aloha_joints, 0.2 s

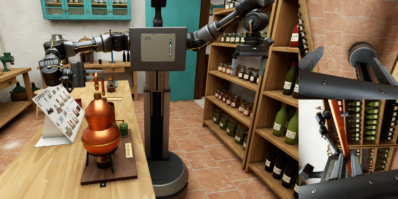R joints 77 65 -93 93 -6 73 -32, 489 -273 381, -18 98 0, 19 3 -98, 13. L joints -43 137 44 104 -72 29 142, 498 389 388, 0 0 -100, 0 -100 0, 110. Torso joints 787. Base. Camera 1314 -31 542, -95 -2 -33, -2 100 -1
[-0.746, 2.390, 0.767, 1.820, -1.258, 0.507, 2.481, 1.00, 1.342, 1.142, -1.617, 1.618, -0.105, 1.267, -0.566, 0.12, 0.787, 0.000, 0.000, 0.000]

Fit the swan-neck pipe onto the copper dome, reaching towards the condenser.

[-0.745, 2.390, 0.767, 1.821, -1.259, 0.507, 2.481, 1.00, 1.335, 1.138, -1.623, 1.611, -0.101, 1.269, -0.579, 0.00, 0.787, 0.000, 0.000, 0.000]
